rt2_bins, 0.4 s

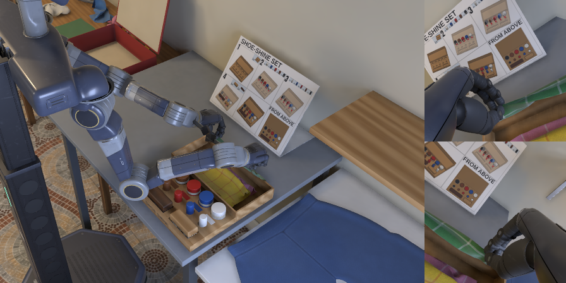R 533 -399 116, 27 8 -96, 95 12 28, 0, tips 16 37 123, 22 45 124, 7 44 124, -10 43 56, -22 42 51. L 520 -207 110, 27 -3 -96, -96 -14 -26, 0, tips 18 -44 121, 23 -58 125, 7 -55 124, -11 -43 56, -22 -42 51. Base. Camera -294 -1252 1290, 45 59 -67, 82 -58 4

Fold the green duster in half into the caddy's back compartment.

0 115 127 124 128 127 128 255 128 128 128 128 128 128 128 128 128 128 128 128 128 128 128 114 127 124 129 125 128 255 128 128 128 128 128 128 128 128 128 128 128 128 128 128 128 128 128 128
